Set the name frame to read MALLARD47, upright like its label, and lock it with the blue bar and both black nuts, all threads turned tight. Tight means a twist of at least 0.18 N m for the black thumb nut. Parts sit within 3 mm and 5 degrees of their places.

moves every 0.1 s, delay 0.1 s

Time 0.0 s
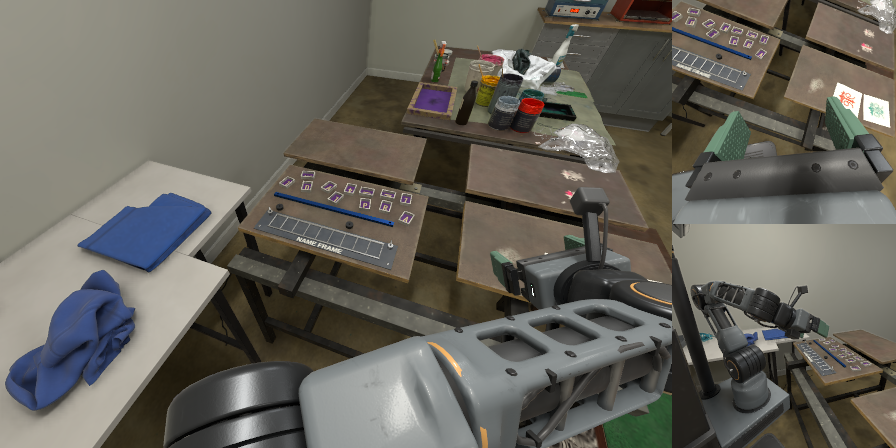C547 R576589317512555583595471506094e488557253 E491547

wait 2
R501502500499501503500
R503504499497502506500
R506506499494504510500
R508509499492506514500
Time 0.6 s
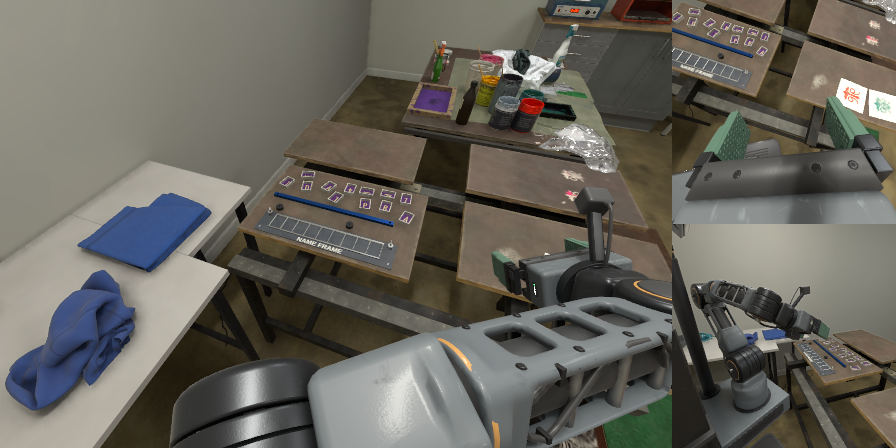C547 R577591317510560580598479504094e491555253 E491547

R510511500490507517500
R513511503489508518500
R516508511489507516500
R516502525493501511500
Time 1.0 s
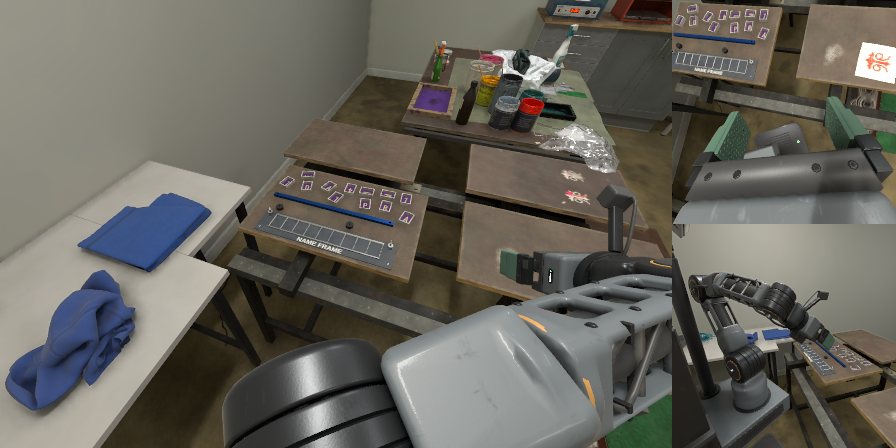C547 R582595318501573569600504494094e504547254 E491547

R514495544499493505500
R508490561504487500500
R501488573507485498500
R492490578509484498500
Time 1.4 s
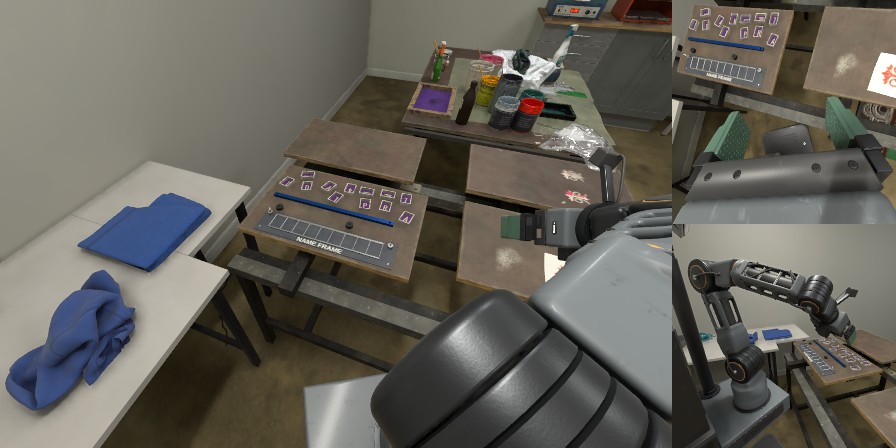C547 R586592343488571569599508510094e526540258 E491547

R484494579509484498500
R476498577509485498500
R469502572508486499500
R465504566507487500500
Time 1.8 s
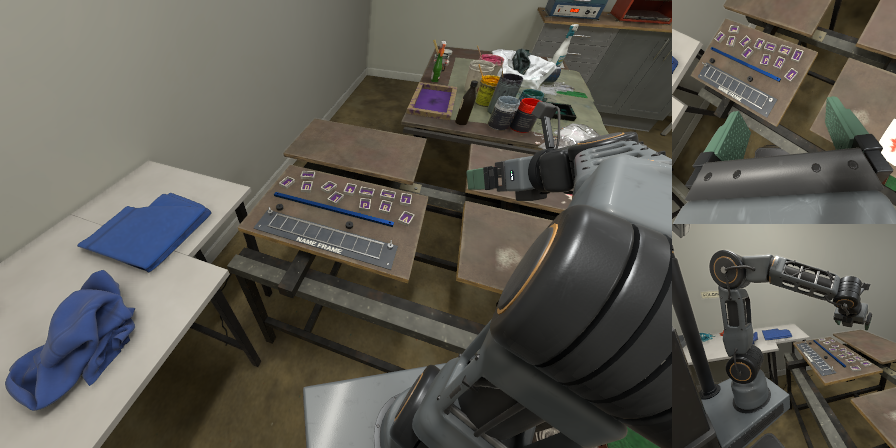C547 R577591375473564572595504532094e542539273 E491547

R464506557507489500500
R465507548506491500500
R469506537504493500500
R476505527503495500500
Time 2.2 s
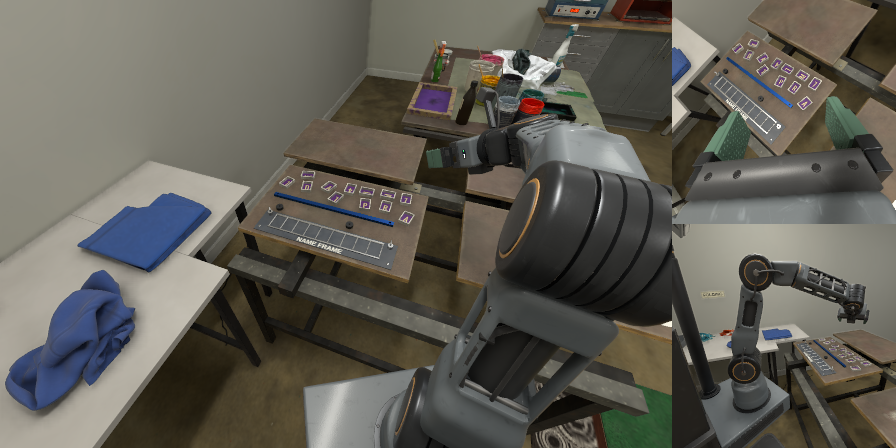C547 R562595397463559572589501545094e546542287 E491547

R484503516503497500500
R492500507
R498499501
hold
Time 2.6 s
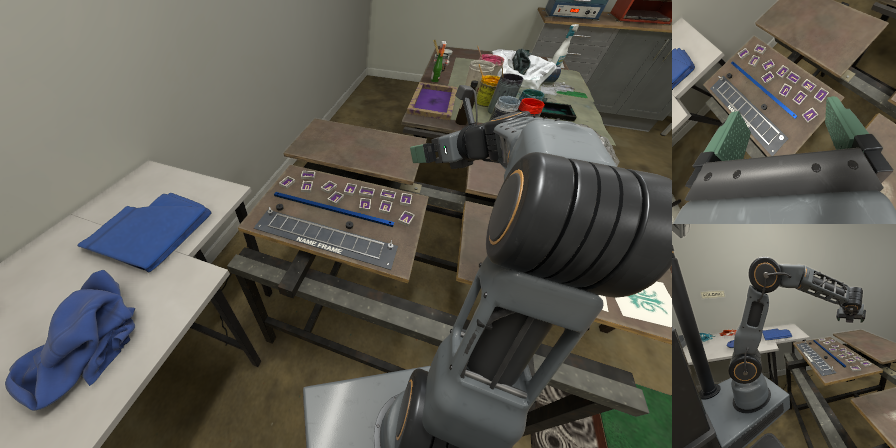C547 R558595401461557572588500548094e546543290 E491547

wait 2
R500502500
R500508500e500508500
R500516500e500517500
R500523500e500522501
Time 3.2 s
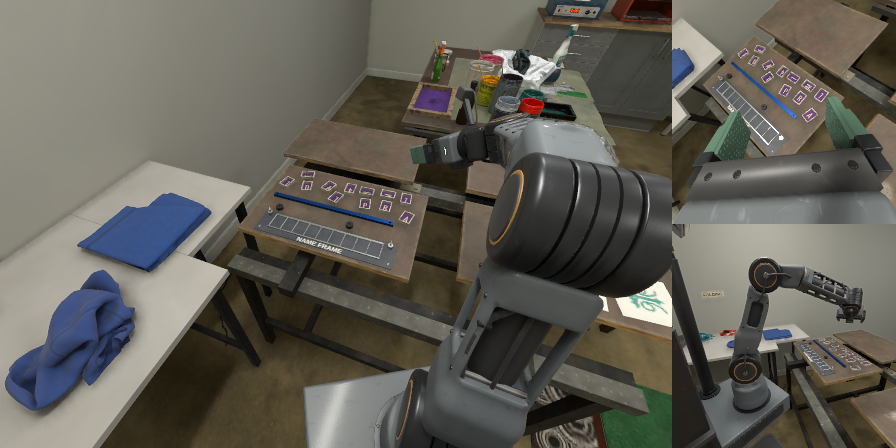C547 R558596401461557572588500548094e547544290 E491547

R500526500e501522502
R500524500e501521501
R500522500e500521501
R500519500e500521500
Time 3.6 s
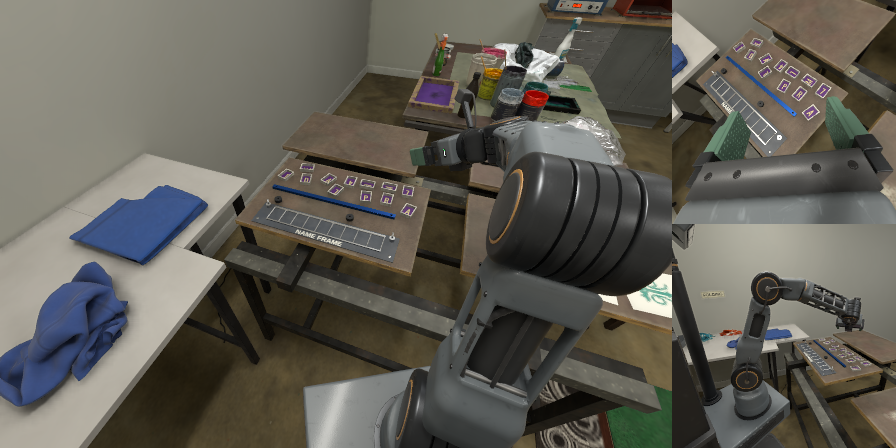C547 R558597401461557572588500548094e547543291 E491547

R500521500e500521500
R500521500e500521500
R500520500e500521500
R500516500e500521499
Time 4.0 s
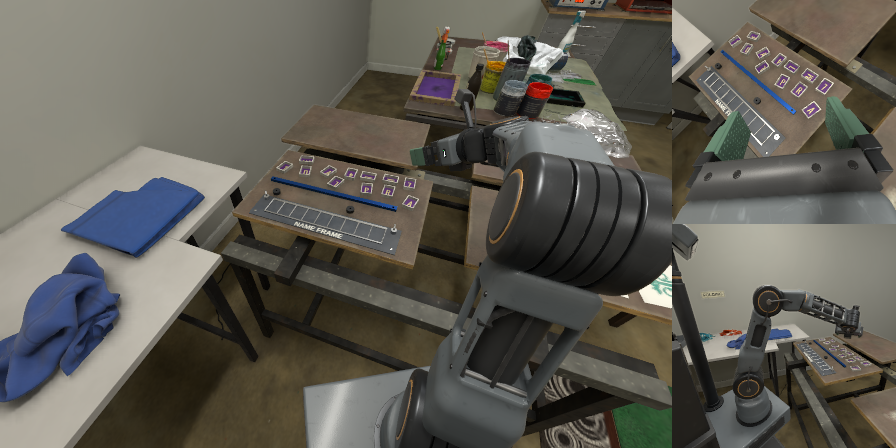C547 R558597401461557572588500548094e547544291 E491547

R500509500e499516498
hold
hold
hold
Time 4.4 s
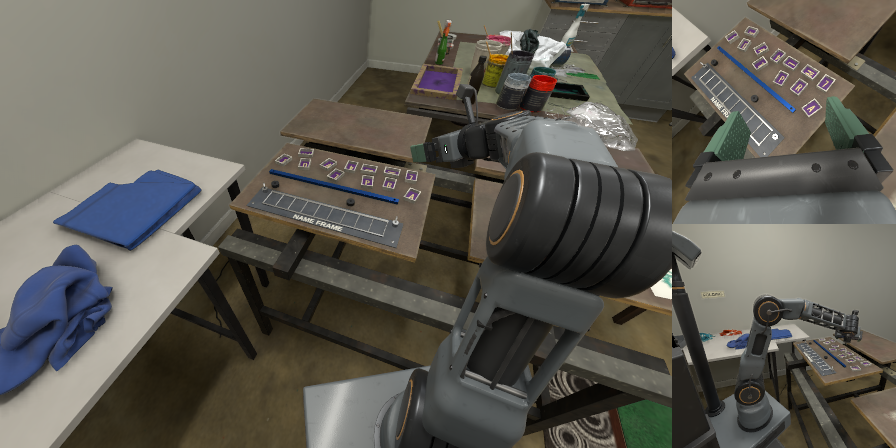C547 R558595401461557572588500548094e546542290 E491547

hold
hold
E508496
E530484
E555471
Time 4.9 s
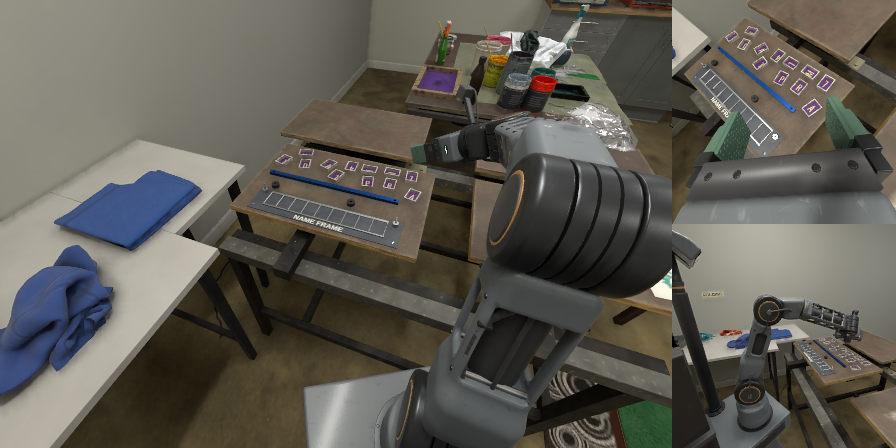C547 R561595400462557573589500546094e547543289 E492546

E568464
E558469
hold
hold
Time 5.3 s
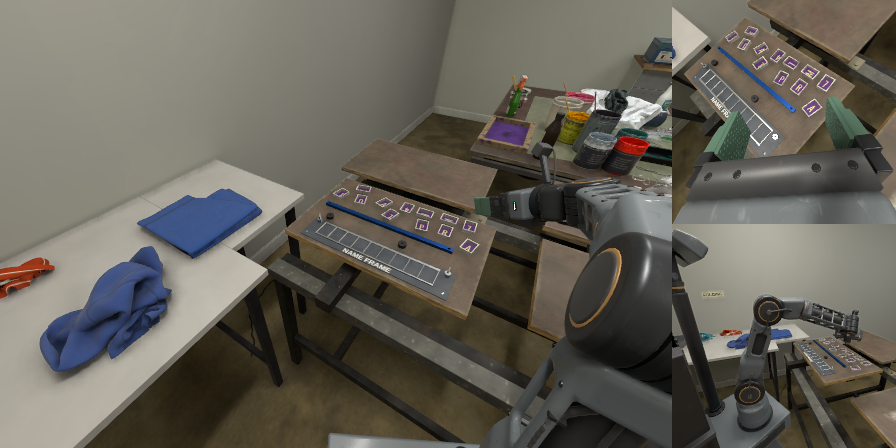C539 R601598379481557580597500523094e561545274 E507539

hold
hold
hold
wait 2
B500500502
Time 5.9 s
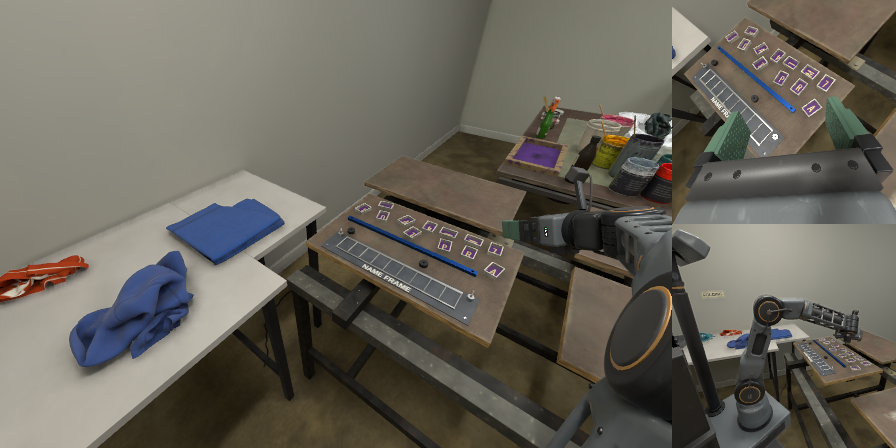C538 R606598375484557580598500520094e562546272 E509537

B499500509
B498500519
B498500530
R499500500 B497500539
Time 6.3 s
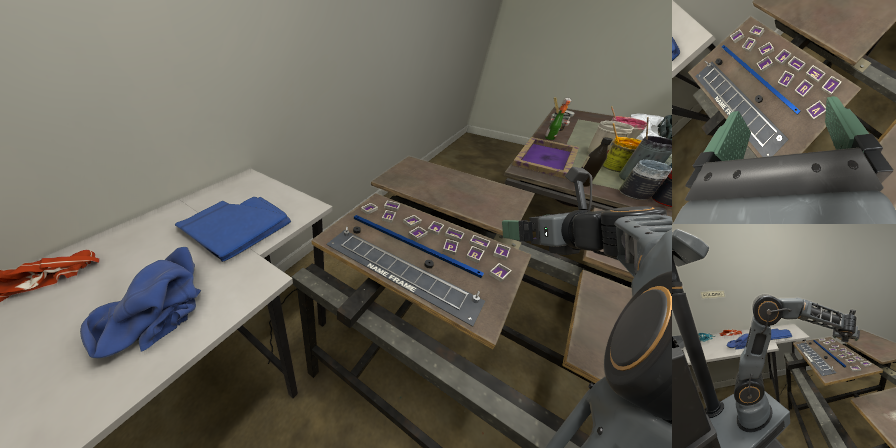C538 R606598375484557580598500520094e562546272 E509537

B496500548
R499500500 B495500556
B495500562
B494500568
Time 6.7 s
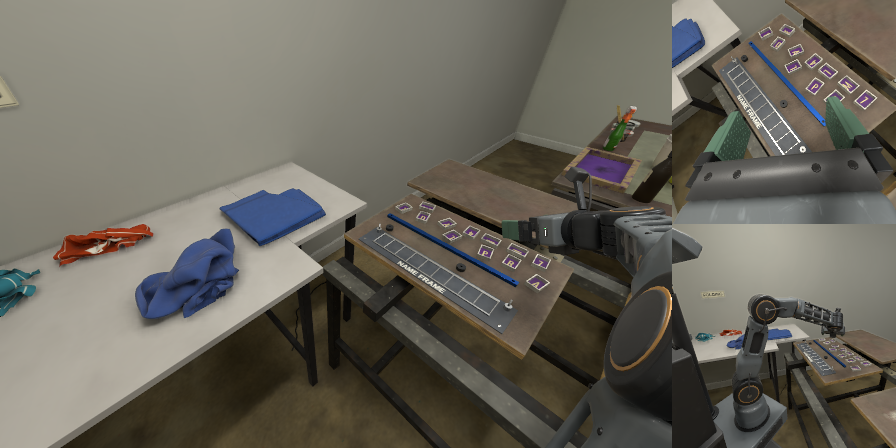C538 R606599375484557580598500520094e562546272 E509537

R499500500500499500500 B494500573
B494499578
B493499581
B493499582
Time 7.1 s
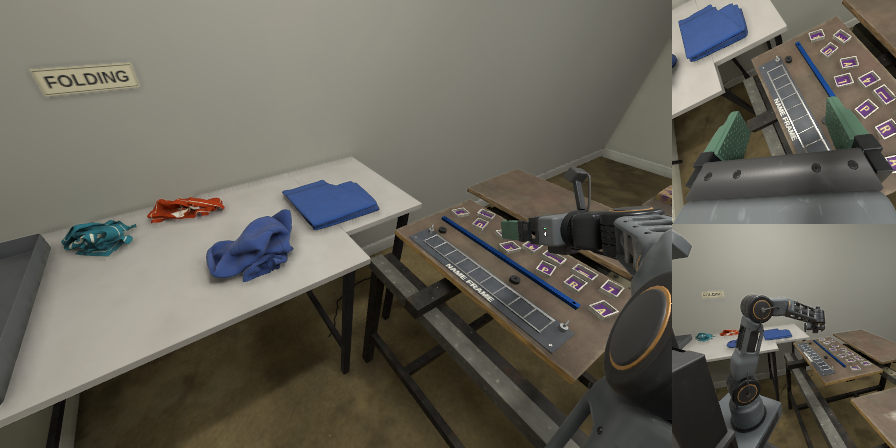C538 R605599375483557580598500521094e562546272 E509537

B493499582
B493499581
B493499578
B494499575
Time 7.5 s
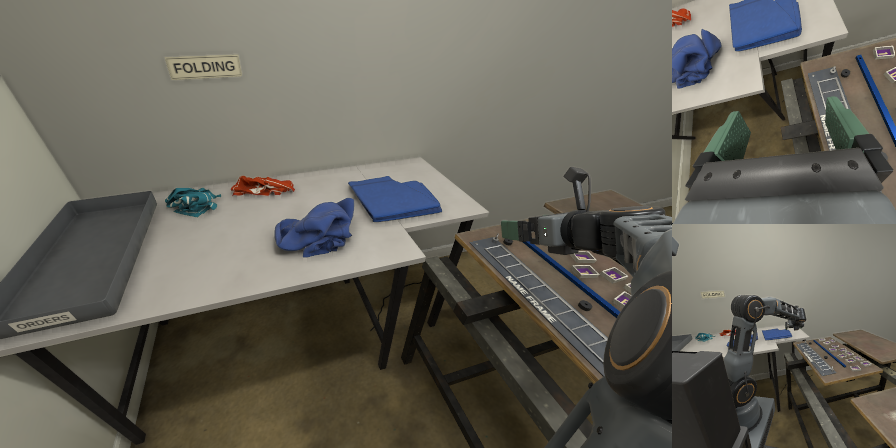C538 R605599375483557580598500520094e562546273 E509537

B495499570
B495499564
B495499557
B496500550
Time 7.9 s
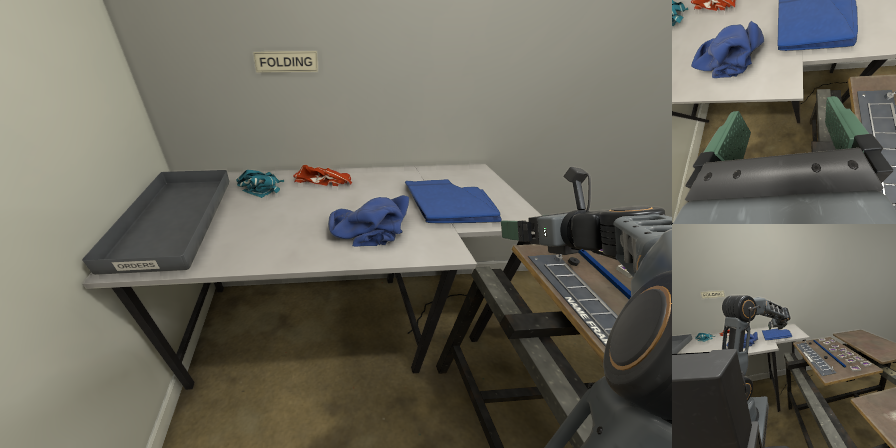C538 R605599375483557580598500520094e562546272 E509537

R501500500 B497500541
B497500532
R501500499 B498500523
B499500514
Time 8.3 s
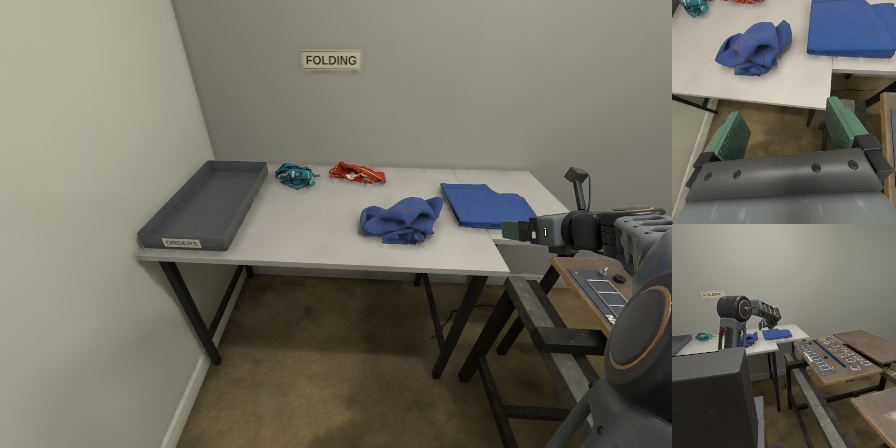C538 R606599375483557580598500520094e562546273 E509537

R501500500500501500500 B501500505
B509500503
B520500506
B532500511
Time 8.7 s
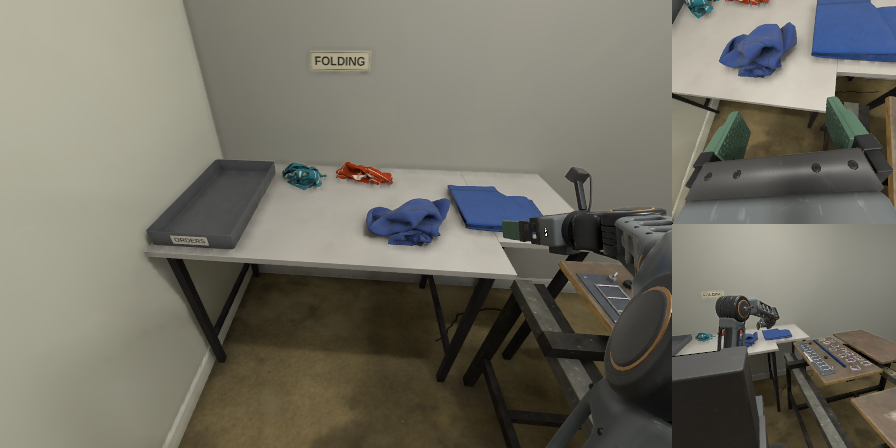C538 R606598375484557580598500520094e562546271 E509537

B543500516
B552501519
B558501522
B562501522
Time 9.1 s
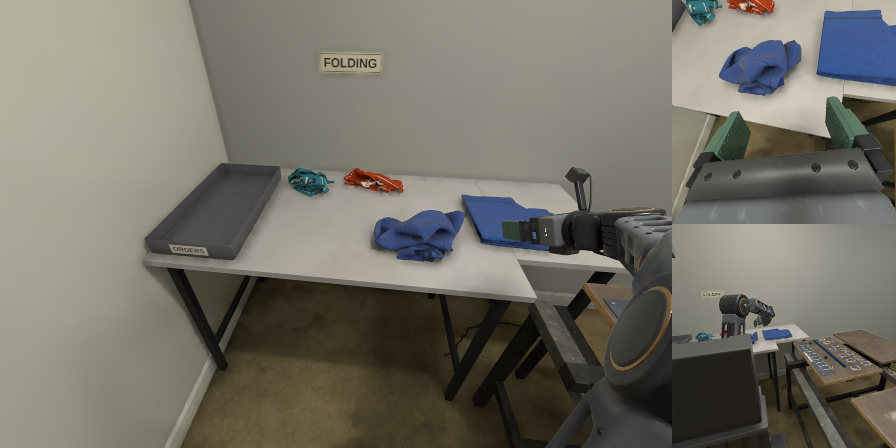C538 R606599375484557580598500520094e562546272 E509537

B565501521
B566502522
B563502521
B558501519
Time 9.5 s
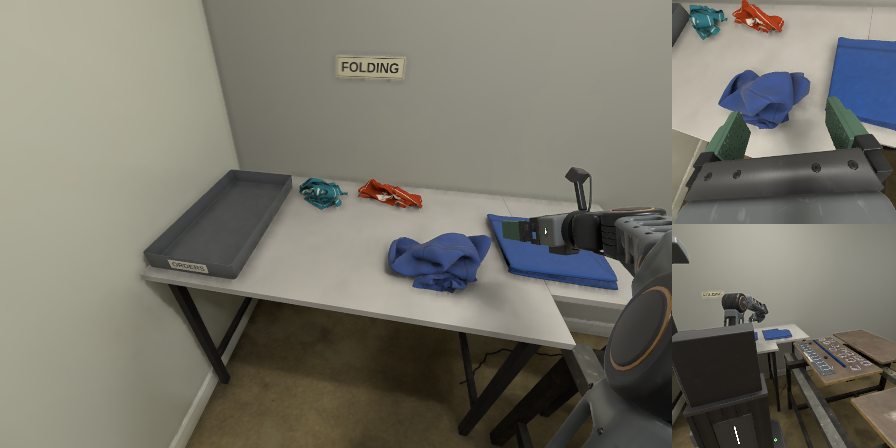C538 R606599375484557580598500520094e562546272 E509537

B551501515
B543501514
B533501511
B521500506
